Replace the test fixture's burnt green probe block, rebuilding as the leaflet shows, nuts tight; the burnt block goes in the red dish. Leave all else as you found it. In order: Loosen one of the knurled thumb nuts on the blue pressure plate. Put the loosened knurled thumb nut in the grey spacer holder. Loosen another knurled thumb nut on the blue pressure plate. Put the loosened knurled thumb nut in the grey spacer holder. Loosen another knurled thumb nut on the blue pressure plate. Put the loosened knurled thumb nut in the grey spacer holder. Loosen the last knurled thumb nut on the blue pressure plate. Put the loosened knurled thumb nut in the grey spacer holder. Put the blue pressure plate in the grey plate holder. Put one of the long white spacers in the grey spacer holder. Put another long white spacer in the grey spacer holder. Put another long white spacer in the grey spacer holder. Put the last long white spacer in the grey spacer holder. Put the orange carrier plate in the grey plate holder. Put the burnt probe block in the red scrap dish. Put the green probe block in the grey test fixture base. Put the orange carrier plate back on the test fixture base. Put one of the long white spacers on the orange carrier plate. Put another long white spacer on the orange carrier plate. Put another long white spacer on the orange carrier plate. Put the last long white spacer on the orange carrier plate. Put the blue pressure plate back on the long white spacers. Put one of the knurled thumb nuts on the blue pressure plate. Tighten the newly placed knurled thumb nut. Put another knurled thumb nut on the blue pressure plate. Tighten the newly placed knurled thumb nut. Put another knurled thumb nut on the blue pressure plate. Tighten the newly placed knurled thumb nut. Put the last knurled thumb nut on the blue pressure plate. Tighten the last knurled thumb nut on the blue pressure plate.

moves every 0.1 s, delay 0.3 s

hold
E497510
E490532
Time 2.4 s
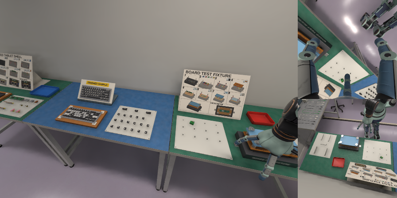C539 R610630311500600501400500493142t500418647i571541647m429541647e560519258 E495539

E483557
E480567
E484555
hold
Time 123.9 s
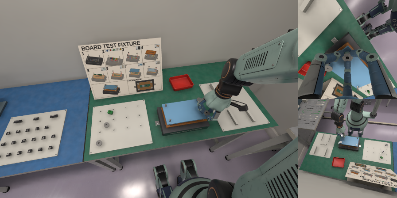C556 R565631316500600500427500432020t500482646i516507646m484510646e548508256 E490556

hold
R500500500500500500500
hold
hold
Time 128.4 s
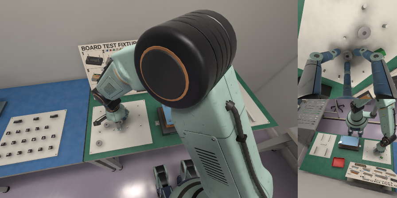C556 R460653317500600500480500598041t500471646i524514646m475514646e510529281 E490556

R527455505500540500500
R540460508500543499500
R548470510500542499500
R553480511500542499500
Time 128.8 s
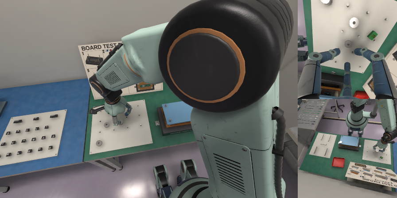C556 R465638318500600500517500598042t500471646i525514647m474515647e517523277 E490556

R557487511500544499500
R558494511500543499500
R559498512500543499500
R559500512500544499500
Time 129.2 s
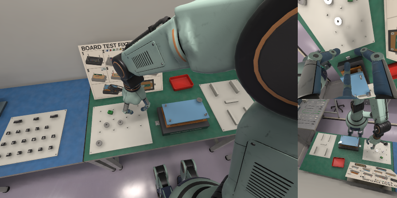C556 R486627322500600500573500568042t500471646i525514647m474515647e532514269 E490556

R559500512500543499500
R559500512500543499500
R559501512500542498500
R559501511500542498500
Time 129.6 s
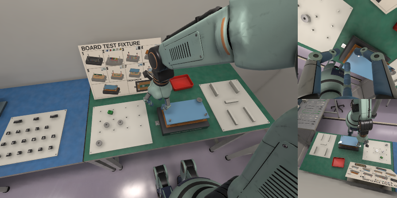C556 R515625327499600500600501500042t500471646i525514647m474515647e542511263 E490556

R559501512500543499500
R558501512500543499500
R554503511500541498500
R544508509500536498500
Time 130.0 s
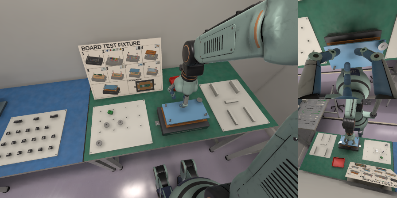C556 R538625331499600500584501446042t500471646i525514647m474515647e545510262 E490556

R530513506500528499500
R515514503500515499500
R504513501
R500511501
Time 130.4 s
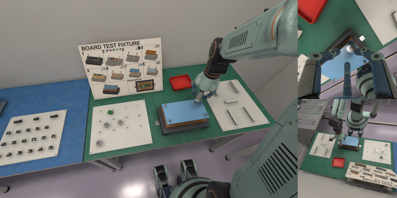C556 R560628335499600500537500407042t500471646i525514647m474515647e549512268 E490556

R500509500500500499500
R500505500
hold
hold
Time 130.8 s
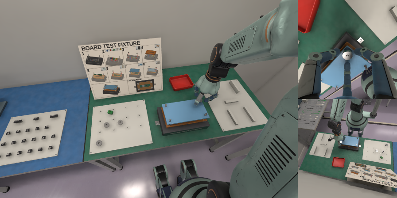C556 R561633336500600500533500406042t500471646i525514647m474515647e550513271 E490556

R500500500t500505501i495497500m506497500
Rt500511501i490494500m511494500
Rt500511500
Rt500506498i492496497m508495497
Rt500512494i483491491m517490491
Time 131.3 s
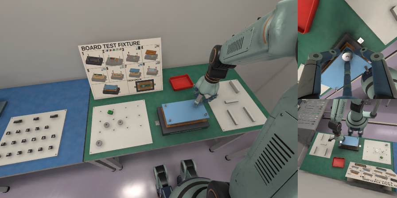C556 R561633336500600500533500406037t500473647i523513647m477513647e550514271 E490556

Rt500519490i475486484m525486484
R500499500500496500500t500521489i474485483m526486483
R500499500500477500500
R500499500500457501500
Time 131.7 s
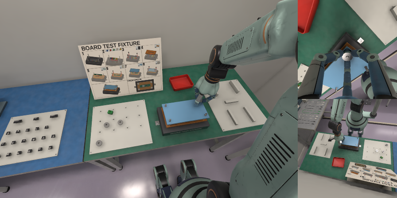C556 R561634336500600500533500406022t500480646i517509646m484509646e550514271 E490556

R500499500500447501500t500519490i475484483
R500499500500445500500m526488483
R500499500500445500500
R500499501500446501500
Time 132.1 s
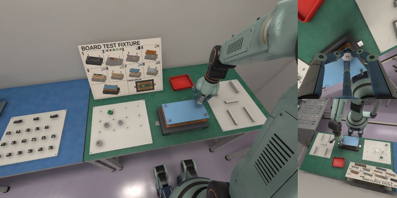C556 R561634335500600500570500429020t500482646i515510646m484507646e550514271 E490556

R500499501500446501500
R500499500500445501500
R500499500500445501500i476483483m527489483
R500499501500445501500
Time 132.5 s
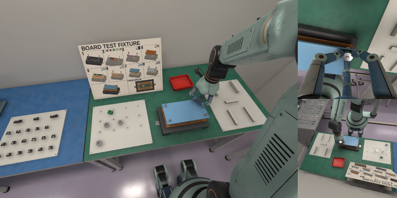C556 R561634336500600500600500493020t500482646i515510646m484508646e550514272 E490556

R499499500500446500500
R499499500500446500500
R499499500500446501500
R499499500500445501500
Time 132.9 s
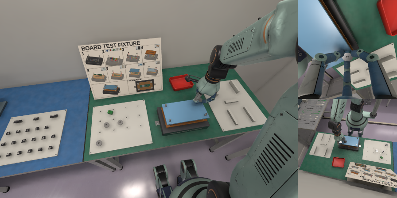C556 R561634336500600500572500569020t500482646i516509646m484508646e550514272 E490556

R499499500500444500500
R499499500500445500500
R499499500500446500500
R499499500499445500500
